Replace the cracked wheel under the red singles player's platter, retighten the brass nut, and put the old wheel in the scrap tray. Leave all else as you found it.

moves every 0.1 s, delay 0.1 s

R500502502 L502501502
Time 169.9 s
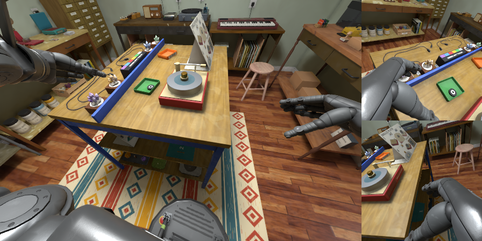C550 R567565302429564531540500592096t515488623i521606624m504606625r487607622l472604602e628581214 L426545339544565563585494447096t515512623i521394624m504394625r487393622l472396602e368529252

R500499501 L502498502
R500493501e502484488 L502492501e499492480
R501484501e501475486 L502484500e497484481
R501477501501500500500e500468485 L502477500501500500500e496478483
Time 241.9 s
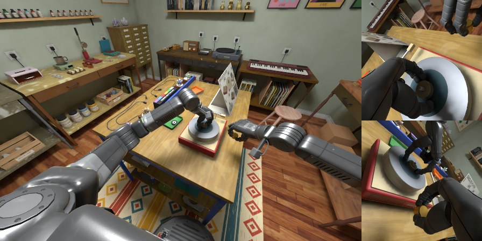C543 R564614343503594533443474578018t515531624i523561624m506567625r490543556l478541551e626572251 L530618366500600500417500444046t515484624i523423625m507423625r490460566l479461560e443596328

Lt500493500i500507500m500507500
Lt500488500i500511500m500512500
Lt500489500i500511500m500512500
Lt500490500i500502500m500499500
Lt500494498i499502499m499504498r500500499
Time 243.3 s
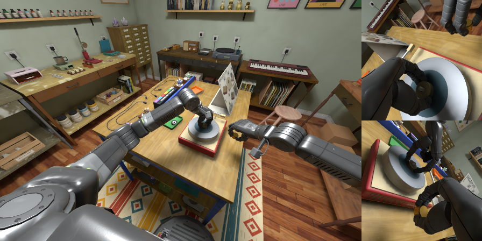C543 R564614343503594533443474578018t514530624i523560624m507567625r490543556l478541551e626572251 L530618366500600500417500444029t515475624i524431625m507430625r490460560l479460554e443596328

L500492502r500499498l500499498
L500483502
Rt500511497i501500500m499489495 L500473502
L499469502t502476492r499499499l500499499
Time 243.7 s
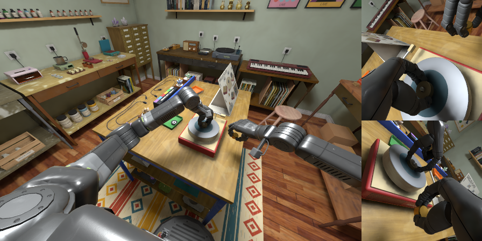C543 R564615343503594533443474578018t514530624i523560624m507567625r490543556l478541551e626572251 L530615366499600500417499444030t515475624i524431626m507430625r490459557l478459552e444595328

L498468502
Rt501511497i499498499m500491496 L495470501
L491474501r500498499
L482478499
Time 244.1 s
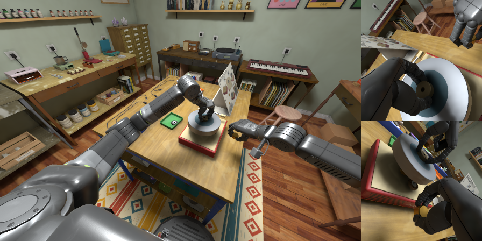C543 R564614343503594533443474578018t514530624i523560624m506567625r490543556l478541551e626572251 L529603366500600500417500444029t516475624i524431626m507430625r490458556l478458551e445590331

L469482498
L458488495
L449495494
L445498493
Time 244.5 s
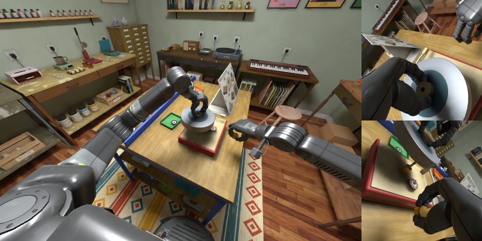C543 R564614343503594533443474578018t515530624i523560624m506567624r490543556l478541551e626572251 L518596364500600501417500444029t516475624i523431626m507430625r490457556l478458551e436588331

L444500493499500500500
L445500493
L444500493
L445503493
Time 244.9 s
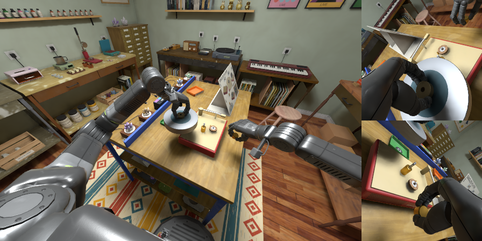C543 R564614343503594533443474578018t515530624i523560624m506567624r490543556l478541551e626572251 L496595361500600500417500444029t516475624i523431626m507430625r490457556l478458551e416589324

L448510493
L455519494
L467528496
L478533498
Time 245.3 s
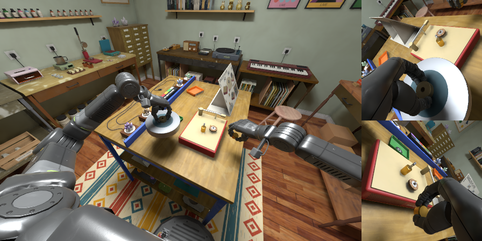C543 R564614343503594533442474578018t515530624i523560624m506567624r490543556l478541551e627572251 L475599358500600500417500444029t516475624i523431626m507430625r490457556l478458551e397586312

L487536500500499500500
L492536501
L495536501
L497536502
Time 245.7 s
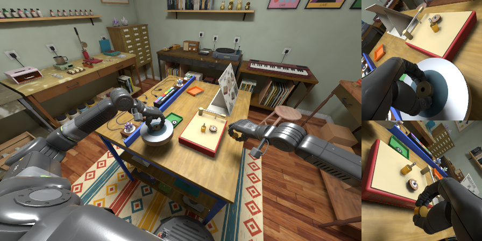C543 R564614343503594533443475578018t515530624i523560624m506567624r490543556l478541551e627572251 L467613357500600500418500443029t516475624i523431626m507430625r490457556l478458551e389587303

Rt499512497i500499500m500491497 L498536502t501476492
L500534502
L500528502
L501520502
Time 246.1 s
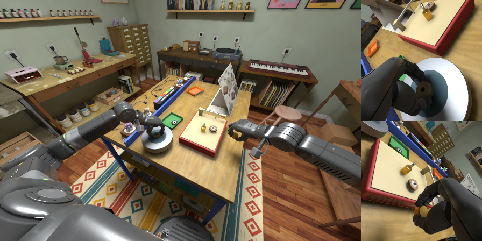C543 R564614343503594533443475578018t515530624i523560624m506567625r490543556l478541551e627572251 L466628357500600500417500444029t515475624i523431626m507430625r490457556l478458551e388590299

L501511502
L501506501
L501503502
L501503502
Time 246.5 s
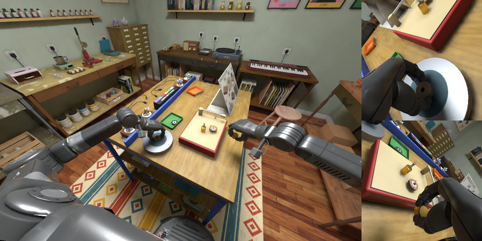C543 R564614343503594533443475578018t514531624i523560624m506567625r490543556l478541551e626572251 L466634357500600500418500443029t515475624i523431626m507430625r490457556l478458551e388592297

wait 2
L501502502t500485496i499508498m500508497
Lt500497500i500501500m500502500
Lt500501500i500499500m500499500
Lt500501500i500498500m500498500
Lt500501500i500498500m500498500
Lt500502500i500497500m500498500
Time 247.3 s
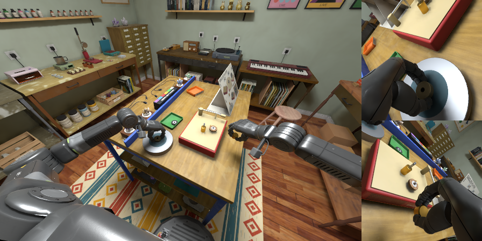C543 R564614343503594533443474578018t514531624i523560624m506567625r490543556l478541551e626572251 L466634357500600500418500443034t515478624i524429626m507428626r490457556l478458551e388593298

Lt500506500i500494500m500494500r500502502l500501502
Lt500506500i500495500m500494500r500501504l500501503
Lt500503500r500502507l501502506
Lm500497500l500501504
L501499502r500500503l500500503
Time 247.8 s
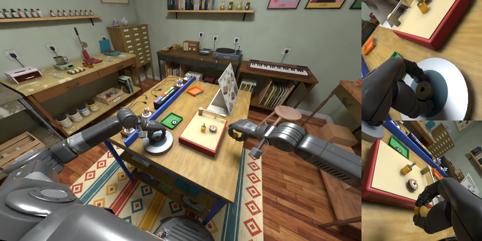C543 R564614344503594533443474578018t514531624i523560624m506567625r490543556l478541551e626572251 L466634357500600500418500443045t515483624i524424626m507422625r490458560l478460554e388593298

L501490502m499499500r500500502l500500502
L502480503m499502500r500500502
L504471503m500503500r500501503
L508468503501500499500t500503500i500497500m500499500r500500502l501500501
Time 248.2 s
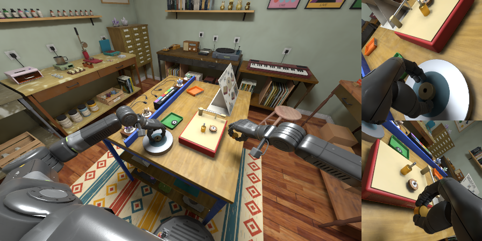C543 R564614343503594533443475578018t514531624i523560624m506567625r490543556l478541551e626572251 L466630357500600500418500443046t515483624i524424626m506421625r490459564l478460558e388591298

L513468504503499499500r500500501
L521470505504499498500
L533474506506499497500l500501501
L543481507508499495500
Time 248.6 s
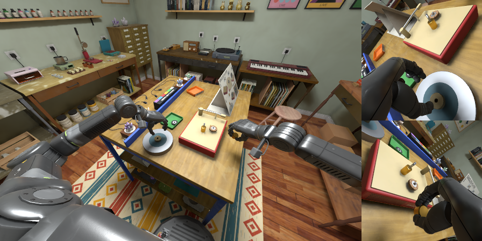C543 R564614344503594533443475578018t514531624i523560624m506567625r490543556l478541551e626572252 L471617358502600504418503443050t515485624i524421626m506421625r490459566l479460559e390590303

L553488508511498494500
L557494509510498494500
L559497509508498495500
L559499510505498497500
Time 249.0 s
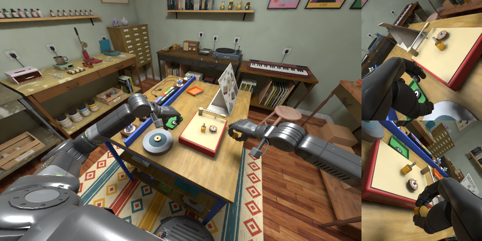C543 R564614343503594533443475578018t514531624i523560624m506567625r490543556l478541551e626572251 L490611360509598516420516443050t515486624i524421626m506420625r490459566l478461560e403598310

L559499511501498499500
L560498512498498501500
L560498512494498503500
L560499512491498504500
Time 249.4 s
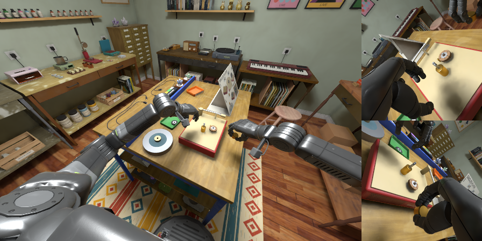C543 R564614343503594533443475578018t514531624i523560624m506567625r490543556l478541551e626572251 L514610364510598519422519441050t515486624i524421626m506420625r490459566l478461560e426603320

L560499512489498505500
L556503511489498505500
L545513509491498504500
L529522507494499503500
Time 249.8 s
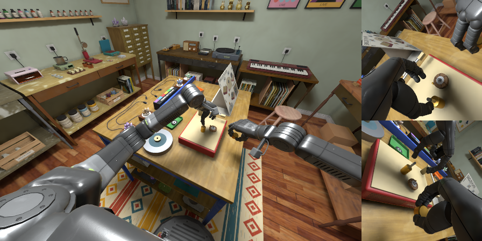C543 R564614343503594533443474578018t514531624i523560624m506567625r490543556l478541551e626572251 L537609367503600505423505437050t515486624i524421626m506420625r490459566l478461560e452597327

L513525505
L504520503
L500513502
hold
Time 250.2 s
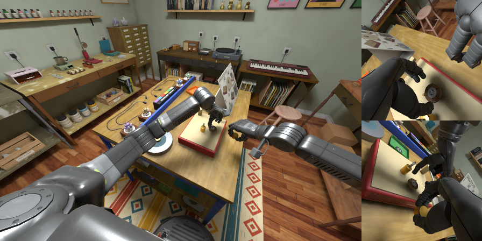C543 R564614343503594533443474578018t514531624i523560624m506567625r490543556l478541551e626572251 L544617368500600500423499436050t515486624i524421626m506420625r490459566l478461560e460597326

hold
hold
L500509502
L500516502
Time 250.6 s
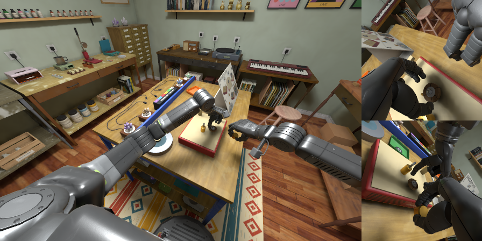C543 R564614343503594533443474578018t514531624i523560624m506567625r490543556l478541551e626572251 L544618368500600500423500436050t515486624i524421626m506420625r490459566l478461560e460598326

L499521502
L500518502
L500513502
hold
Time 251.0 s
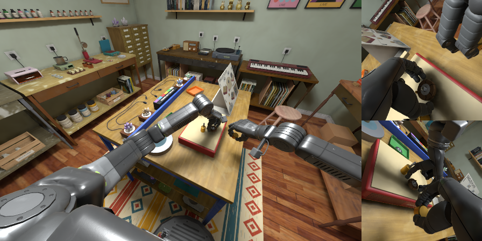C543 R564614343503594533443474578018t514531624i523560624m506567625r490543556l478541551e626572251 L544625368500600500423500436050t515486624i524421626m506420625r490459566l478461560e459601324

hold
Lt500497500i500503500m500503500
Lt500491500i500509500m500509500
Lt500488500i500513500m500512500
Lt500492500i500505500m500508500
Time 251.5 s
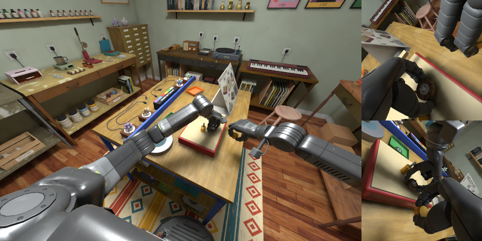C543 R564614343503594533443474578018t514531624i523560624m506567625r490543556l478541551e626572251 L544626368500600500423500436043t515482624i524424626m506424626r490459566l478461560e459601324

Lt500497499i499502499m500500499r500500499l501499499
Lt501492498i499503498m500501498r500500497l501499498
Lt501488497i499506498m500504497l501500497
L500502502t501489498r500500497l501500497
